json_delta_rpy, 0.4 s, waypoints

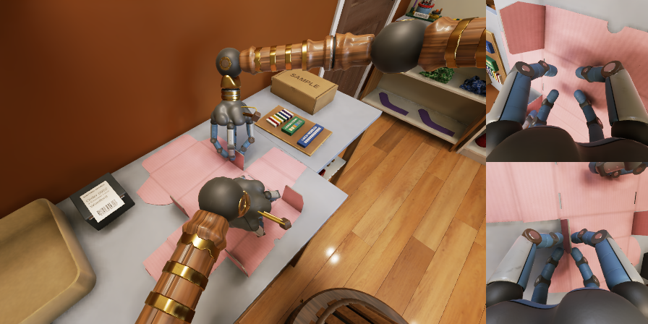R 761 -119 52, -29 31 -90, 74 67 -1, 28, tips 0 -24 179, 24 0 179, 0 24 179, -24 0 179. L 578 -25 32, 12 -48 -87, -84 42 -34, 56, tips 0 36 177, 39 0 179, 0 -40 179, -38 -2 178. Base. Camera 379 229 623, 44 -46 -77, -73 -68 -1

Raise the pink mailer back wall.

{"right": {"position": {"x": 0.2, "y": 0.3, "z": 0.0}, "grip": 0.06, "thumb": {"thumb_x": 0.0, "thumb_y": 9.0, "thumb_z": 0.1}, "index": {"index_x": -8.9, "index_y": 0.0, "index_z": 0.2}, "middle": {"middle_x": 0.0, "middle_y": -8.9, "middle_z": 0.2}, "ring": {"ring_x": 9.5, "ring_y": 0.0, "ring_z": 0.2}}, "left": {"position": {"x": 2.2, "y": -0.3, "z": -7.0}, "rotation": {"roll": -0.2, "pitch": -0.7, "yaw": -0.2}, "grip": 0.34, "thumb": {"thumb_x": 0.0, "thumb_y": 8.7, "thumb_z": 4.0}, "index": {"index_x": 0.2, "index_y": 0.0, "index_z": 0.5}, "middle": {"middle_x": 0.0, "middle_y": -0.3, "middle_z": 0.5}, "ring": {"ring_x": -3.5, "ring_y": 5.2, "ring_z": 2.0}}, "base": {"forward": 0.2, "left": -0.1, "turn_left": 0.0}}
